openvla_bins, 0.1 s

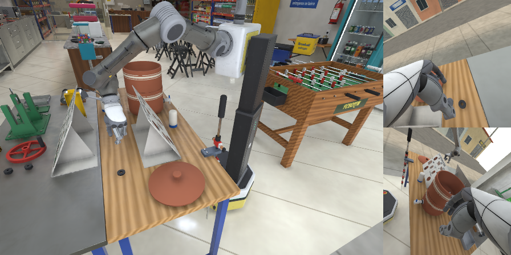R -240 -619 1473, -4 84 54, -30 51 -81, 36, tips 14 25 134, 25 77 136, 6 77 136, -11 43 71. L -323 49 796, -21 85 48, -66 -48 57, 28, tips 15 -20 122, 16 -81 124, 7 -47 80, -11 -43 71. Base. Camera 1481, 4 -84 -54

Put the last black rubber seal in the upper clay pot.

128 128 128 128 128 128 89 128 128 128 128 128 128 128 128 128 128 128 128 127 140 136 128 128 128 67 128 128 128 128 128 128 128 128 128 128 128 128 128 128 128
